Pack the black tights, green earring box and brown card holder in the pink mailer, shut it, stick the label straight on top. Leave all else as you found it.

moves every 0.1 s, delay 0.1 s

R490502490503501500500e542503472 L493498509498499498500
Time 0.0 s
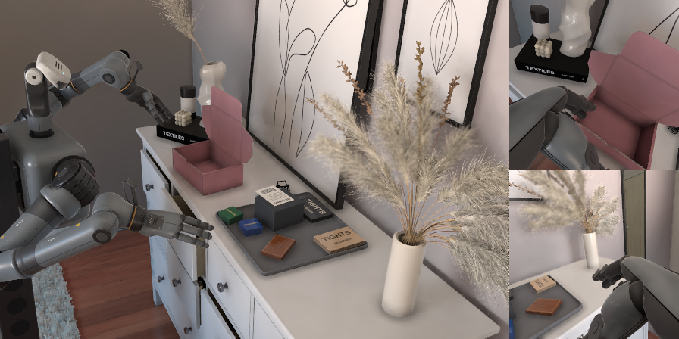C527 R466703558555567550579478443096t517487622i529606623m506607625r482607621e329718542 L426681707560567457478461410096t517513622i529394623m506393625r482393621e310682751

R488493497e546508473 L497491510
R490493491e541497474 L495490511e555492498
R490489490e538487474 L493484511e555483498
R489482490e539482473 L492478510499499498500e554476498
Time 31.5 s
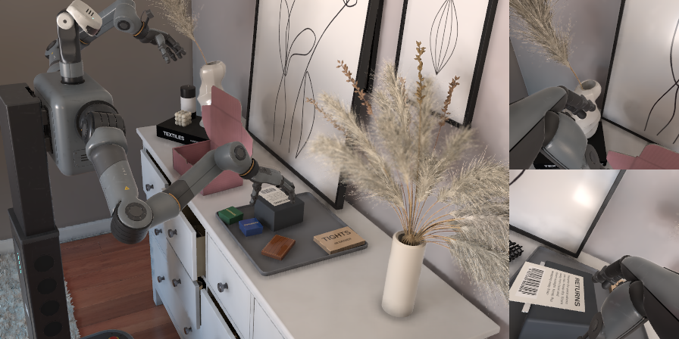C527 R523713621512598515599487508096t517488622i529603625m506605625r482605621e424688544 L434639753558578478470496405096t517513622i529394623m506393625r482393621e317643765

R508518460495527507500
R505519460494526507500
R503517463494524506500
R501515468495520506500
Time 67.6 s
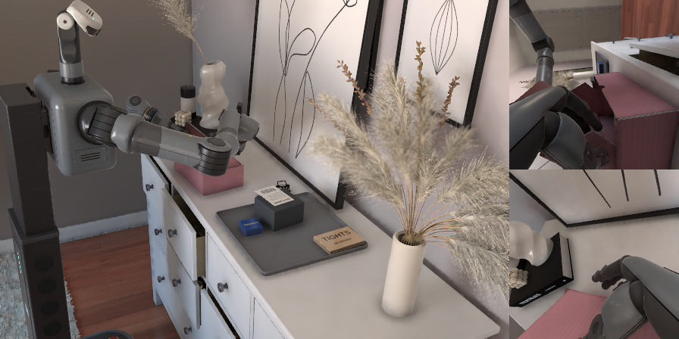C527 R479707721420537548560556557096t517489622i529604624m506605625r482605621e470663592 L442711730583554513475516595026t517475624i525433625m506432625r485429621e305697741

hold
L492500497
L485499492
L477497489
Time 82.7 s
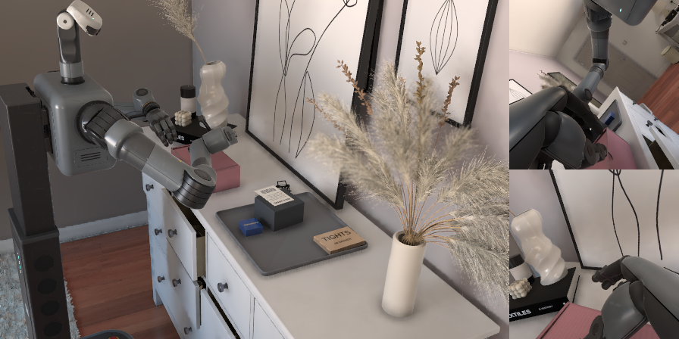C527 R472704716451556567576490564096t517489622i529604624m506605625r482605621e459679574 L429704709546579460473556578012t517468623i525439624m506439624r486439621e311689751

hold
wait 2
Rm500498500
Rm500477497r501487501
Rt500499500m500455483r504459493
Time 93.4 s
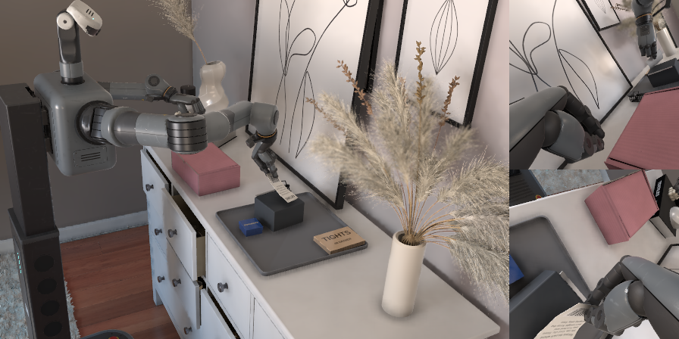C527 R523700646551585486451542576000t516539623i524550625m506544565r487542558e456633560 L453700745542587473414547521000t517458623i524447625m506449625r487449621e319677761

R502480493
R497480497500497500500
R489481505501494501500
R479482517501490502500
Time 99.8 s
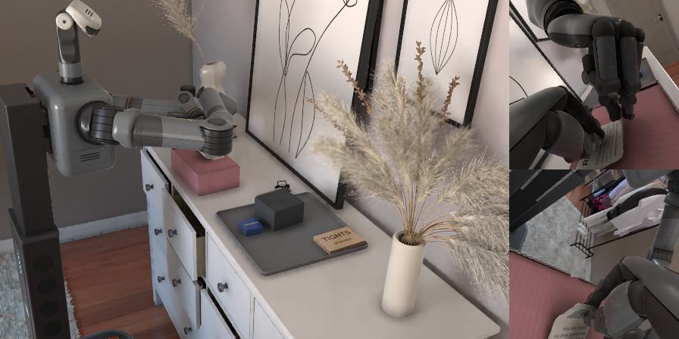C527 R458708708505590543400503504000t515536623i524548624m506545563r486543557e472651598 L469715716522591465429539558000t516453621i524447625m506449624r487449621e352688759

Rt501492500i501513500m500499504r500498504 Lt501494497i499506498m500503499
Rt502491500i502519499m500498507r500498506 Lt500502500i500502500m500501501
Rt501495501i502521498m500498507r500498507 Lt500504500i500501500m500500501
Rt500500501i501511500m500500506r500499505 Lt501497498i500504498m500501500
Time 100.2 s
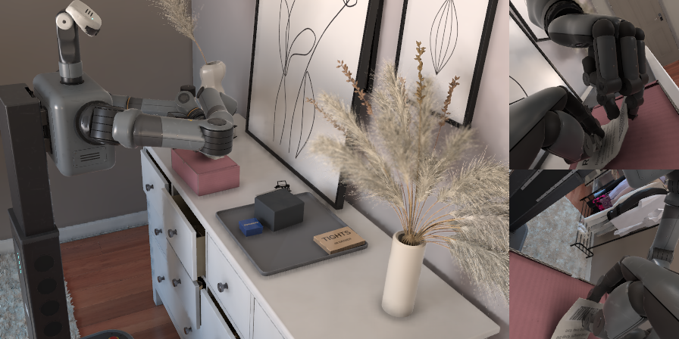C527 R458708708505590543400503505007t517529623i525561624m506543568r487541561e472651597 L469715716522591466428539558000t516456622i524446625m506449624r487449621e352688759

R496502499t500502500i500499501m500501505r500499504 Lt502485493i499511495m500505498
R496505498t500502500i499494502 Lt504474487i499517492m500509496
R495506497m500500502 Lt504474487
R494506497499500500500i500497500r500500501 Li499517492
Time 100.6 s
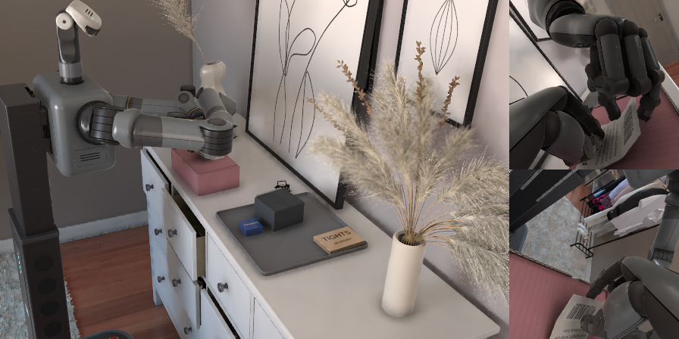C527 R458709707505590543400503504008t517530624i525564625m506544574r487540566e472652597 L469715716522591466429539558000t516453620i524447624m506449624r487449621e352688759

R492506496 Lm500509496
R490505495e500506516 Lt505477488
R490503494e500505514
R489500493e500506512
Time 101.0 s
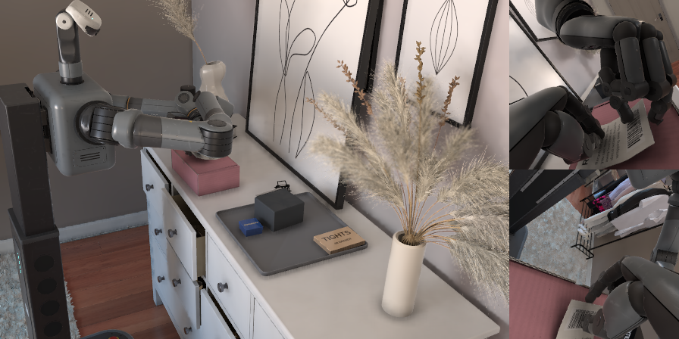C527 R454711706504590543400503504006t517530624i525562625m506544575r487540567e472651596 L469715716522591466428539558000t516452620i524447624m506449624r487449621e352687759

R490501494e500507513 Lt504484492i499513494m500507497
Lt502491496i499509497m500504499
R499501500 Lt501499499i500504499m500502500
Lt500505501i500501500m500500501
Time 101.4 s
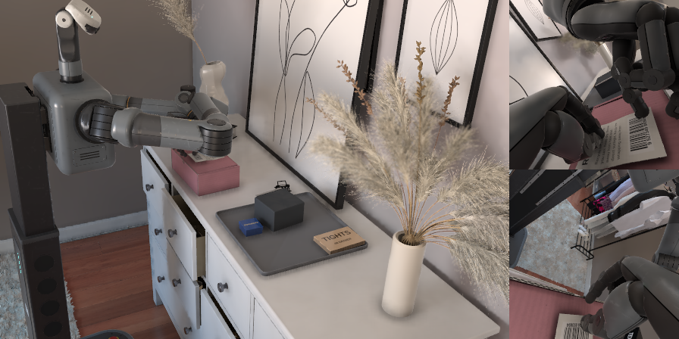C527 R451711704504590543400503504006t517530624i525562625m506544575r487540567e472650594 L469715716522591466428539558000t516453621i524446625m506448624r487449621e351687758

Li500501500
hold
Lt500496499i500504499m500502500
R502502501500501499500 Lt502485493i499511495m500505498
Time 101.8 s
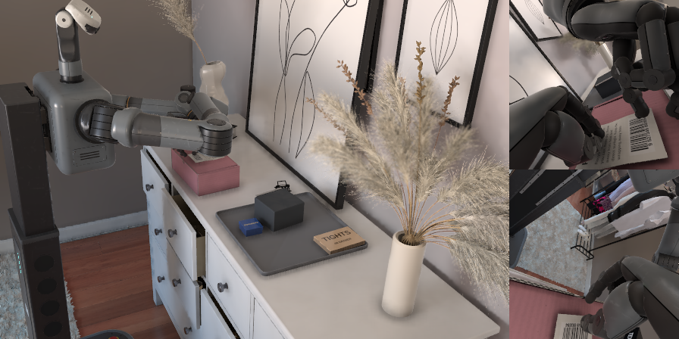C527 R451711704504590543400503504006t517530624i525562625m506544575r487540567e472650594 L469715716522591466428539558000t516457621i524446625m506448624r487449621e351687758

R502502502 Lt504474487i499517491m500509496
Li499517491
hold
hold
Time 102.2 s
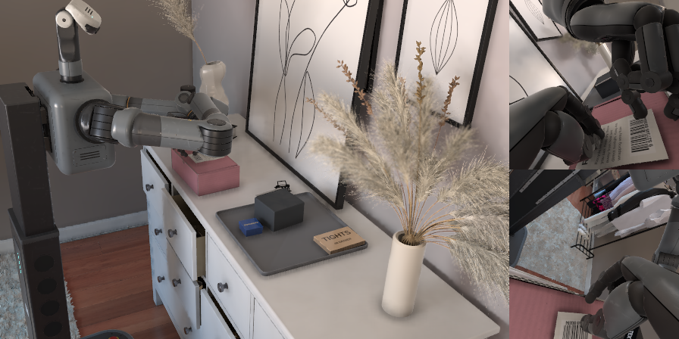C527 R452711704505590543400503505006t517530624i525562625m506544575r487540567e472650594 L469715716522591466428539558000t516452620i524447624m506448624r487449621e351687758

R504499495 L498504498
R508498488501500498500 L499503497t505477489i499518492m500510496
R514499482502499493500 L499502497t504481490i499515493m500508496
R519501479503498489500 Lt503488494i499511496m500506498
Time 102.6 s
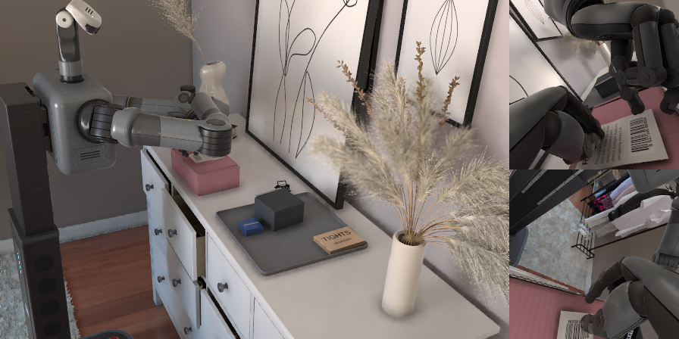C527 R454710701507590544400505505006t517530624i525562625m506544575r487540567e471649589 L469715716522591466428539558000t516452620i524447625m506449624r487449621e352687758

R522502477504497486500 Lt502496497i499506497m500503499
R521504478504497486500 Lt500504501i500502500m500500501
R514507485503498490500e501502502 Lt500505501i500500501m500499501
R506510492502499494500
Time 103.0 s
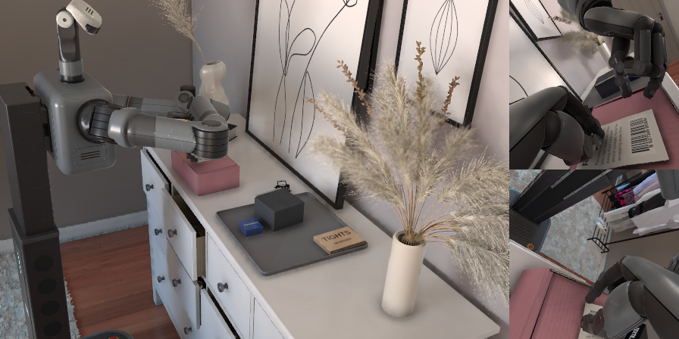C527 R463711692521585549403524501006t517530624i525562625m506544575r487540567e468646579 L469715716522591466428539558000t516455621i524446625m506449624r487449621e352687758

R502510497 Li500501499
R500509499 L497503498i500501499
R500506500 L493503496
L489503492
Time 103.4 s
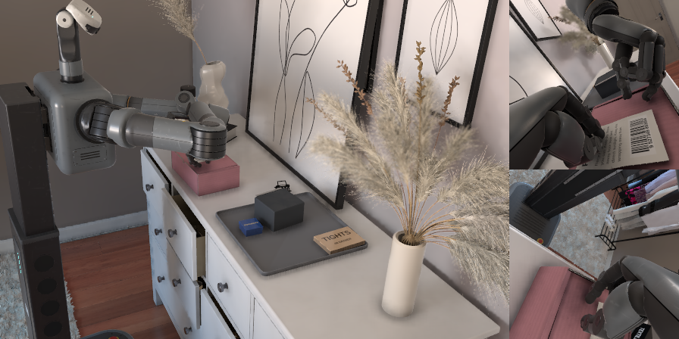C527 R464714691524583550404527501006t517530624i525560624m506544575r487540567e468646579 L469715715522591466428539558000t516457621i524446625m506449624r487449621e351687759

Ri500502501 L486503491
Ri500503501 L483503490t501490496i499508497m500503499
L482503490t503479490i499514493m500507496
Ri500504502 L482503490t504474487i499517491m500509495
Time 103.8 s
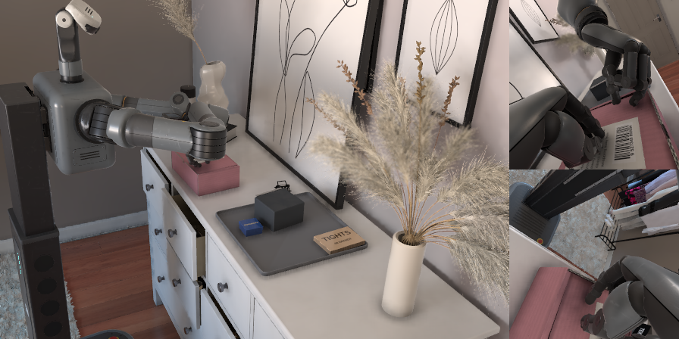C527 R463714691524583550404527501005t517530624i525560624m506544575r487540567e468646579 L462715711522591466429539558000t516455621i524447625m506448625r487449621e345686759

L482503490
R501505499i500505502 L483503491t505477489
L485503492
L488501494i499517492m500510495
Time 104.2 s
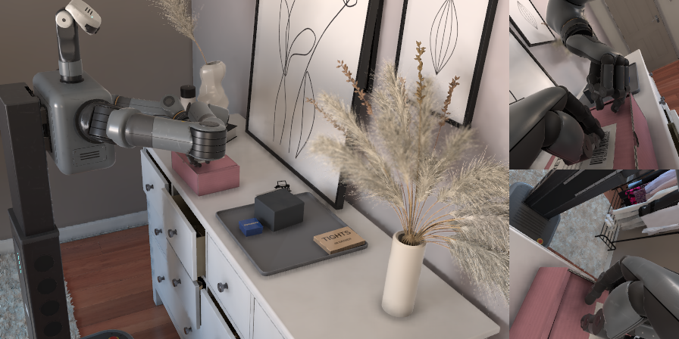C527 R463714691524583550404527501005t517530624i525560625m506544575r487540567e468646579 L455716707522591466429539558000t516452620i524447624m506448625r487449621e339685760

Ri500506501 L492496496t505478489i499518492
R501504500i501507501 L496489500t504485492i499514494m500508496
R501500500 L496485505t502493496i499509497m500505498
R501494499i501507502 L492483509t501500499i500505499m500503499
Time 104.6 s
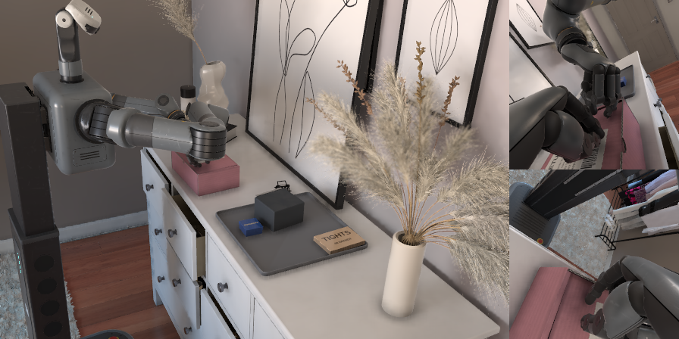C527 R464713691524584550404527501006t517530624i525562625m506544575r487540567e468646579 L452712706521592466428538558000t516452620i524446625m506448625r487449621e337683761

R499487499 L489483514t500506501i500501500m500501500
R498482499i500499500 L488485516
R497488499i500496499 L491491510
Ri500496499
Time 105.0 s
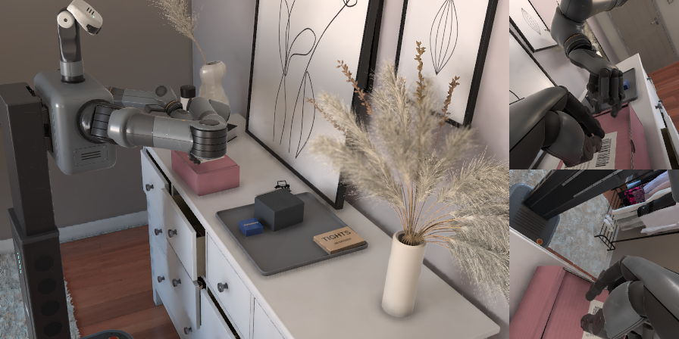C527 R464708691524583550404527501008t517530624i525566626m506544575r487540567e468644578 L448705711521592466428538558000t516457621i524446625m506448625r487449621e333679763

Ri500497499 L499501501
R501501500
hold
hold
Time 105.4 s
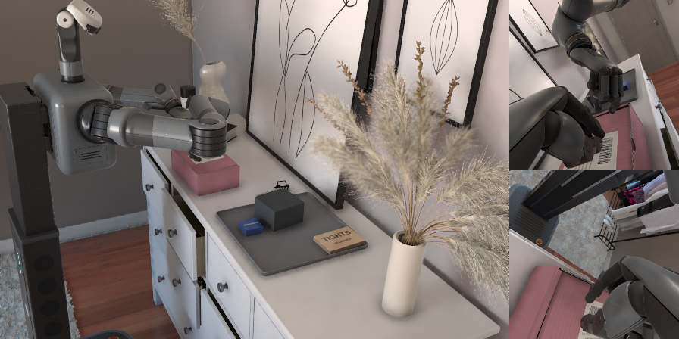C527 R464708691524584550404527501006t517530624i525562625m506544575r487540567e468644578 L448705712521592466428538558000t516457621i524446625m506448625r487449621e333679763

R497500498
R496499498
hold
hold
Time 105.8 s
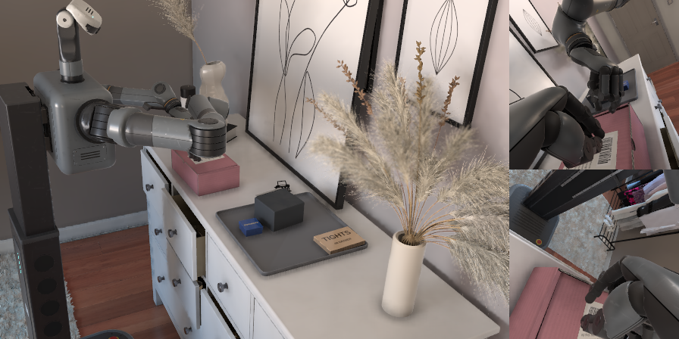C527 R463707691524584550404527501006t517530624i525562625m506544575r487540567e468644578 L448705712521592466428538558000t516457621i524446625m506448625r487449621e333679763

Li500501500
hold
R500499497t500497500i500504500 L497499502500499500500t499502501r500499500
R503493492t500491500i501509500 L494494508500496500500t499514503i501489502m500490502r499489502
R507487485t500486500i501514500 L490487514500493499500t498532503i503470502m500472503r497470503
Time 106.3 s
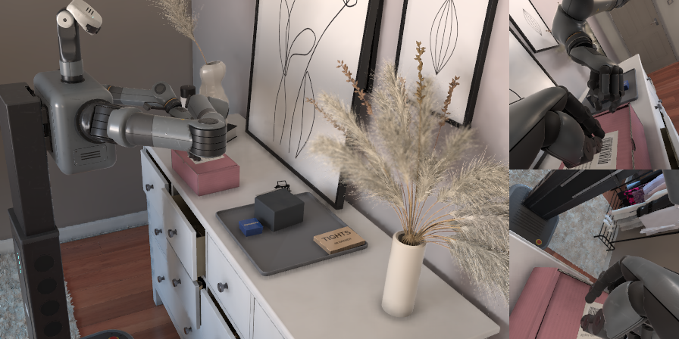C527 R464707690524584550404527501009t517529624i525564625m506544575r487540567e467643577 L448705712521592466428538558000t516458621i524446625m506448625r487448621e331678763

R510481480t500483500i501516500 L486481519500491499500t500542501i503467501m500463501r496461500
R511476477t500482500i502517500e500494500 L483477523500489500500t501533499i503470498m500472499e498494502
R512475476t500481500i502518500e500493501 L482476525500488500500m500486498e497492502
R513475476 L481476525500488499500t501506499m500491498r499494499
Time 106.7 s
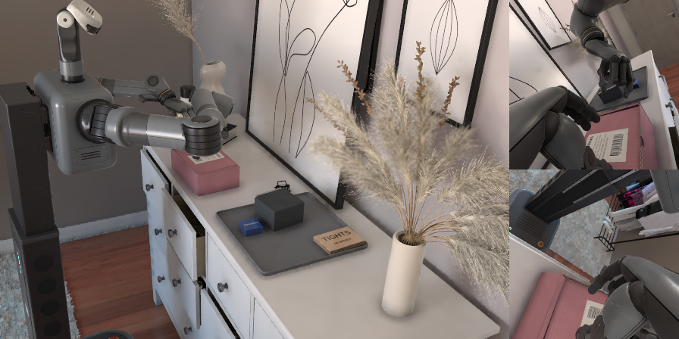C527 R468698681524583549404527501039t517509624i527584625m506544575r487540567e462636568 L444696721526592469421538547072t515499623i528409626m506412627r483409622e321669764

R513476476 L481476526500488499500
R512476477 L481477526499489500500t501500501e500493502
R511479480 L482482523499490500500i500501499m500499499e503503501
R508483484 L482490518499491501500e507507502
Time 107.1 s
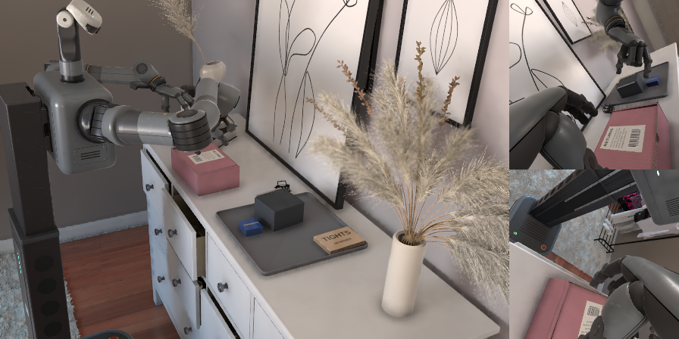C527 R474688672524584549404527501054t516498624i528594625m506544575r487540567e456631560 L438686730530592473414538535081t516502623i528405625m506405625r483406621e310660762

R504491491 L486496512e514510505
Le520512508
R500499499
hold
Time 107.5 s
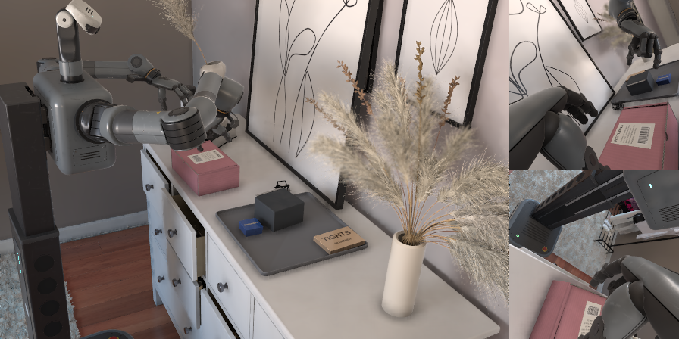C527 R475685668524584549404527501054t516498624i528594625m506544575r487540567e455631559 L436683733531592475413538531080t517502624i528406624m506405624r483406621e308659761

hold
hold
L489506502
R499498498
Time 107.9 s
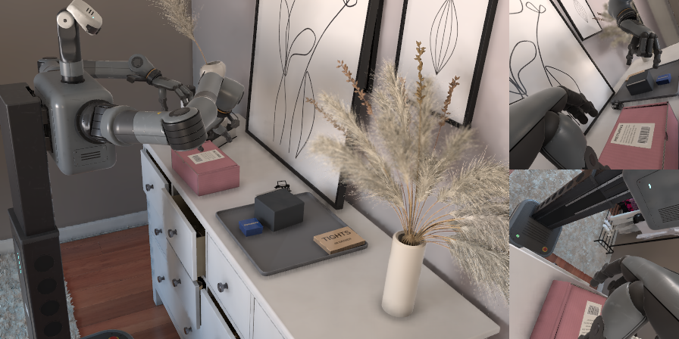C527 R475685669524584549404527501054t516498624i528594625m506544575r487540567e455631559 L436683733531592475413538531080t517502624i528406624m506405624r483406621e308659761

hold
hold
hold
hold
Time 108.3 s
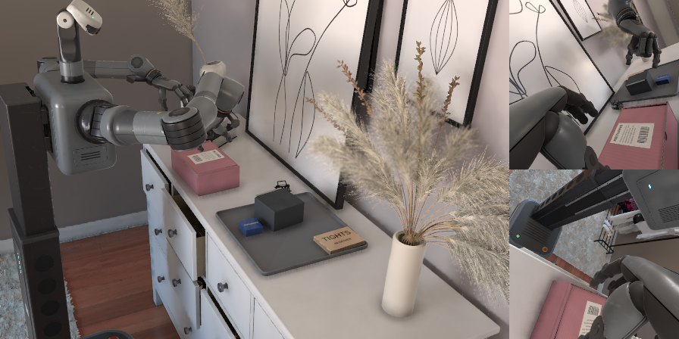C527 R476685668524584549404527501054t516498624i528594625m506544575r487540567e455631559 L436683733531592475413538531080t517502624i528406624m506405624r483406621e308658761

hold
hold
hold
hold
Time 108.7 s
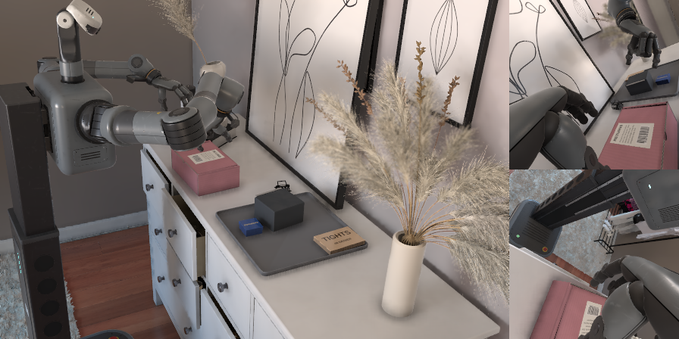C527 R475685668524584549404527501054t516498624i528594625m506544575r487540567e455631559 L436683733531592475413538531080t517502624i528406624m506405624r483406621e308658761

done
